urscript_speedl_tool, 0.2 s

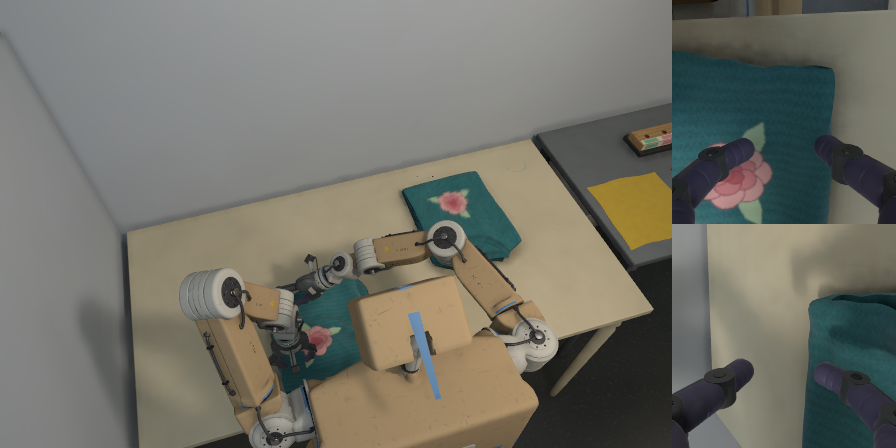R -185 1314 729, -78 62 -9, 60 78 17, 41, tips 0 -29 146, 0 29 147. L -137 1312 553, 4 100 0, -96 4 -28, 41, tips 0 29 146, 0 -28 147. Base. Camera 1409, -2 80 60, 100 3 0

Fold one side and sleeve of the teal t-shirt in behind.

speedl(in_tool([0.010, -0.068, -0.081, -0.23, 0.03, -0.06]), a=5) # right
rq_move(172) # right
set_thumb([0.000, 0.000, 0.000]) # right
set_index([0.000, 0.000, 0.000]) # right
speedl(in_tool([-0.011, -0.024, -0.109, 0.12, -0.06, 0.00]), a=5) # left
rq_move(171) # left
set_thumb([0.000, 0.000, 0.000]) # left
set_index([0.000, -0.006, 0.000]) # left
set_base([0.000, 0.000, 0.00])
